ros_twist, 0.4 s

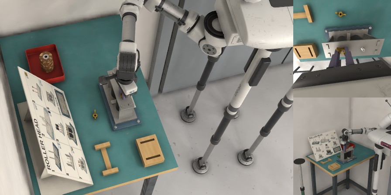R 636 169 140, 1 -1 -100, 30 -95 1, 17. Camera 848 1025 1701, -17 -46 -87, -98 17 9

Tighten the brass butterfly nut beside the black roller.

twist: {linear: {x: 0.000, y: 0.000, z: 0.000}, angular: {x: 0.01, y: 0.01, z: -0.03}}
gripper: {position: 0.034}
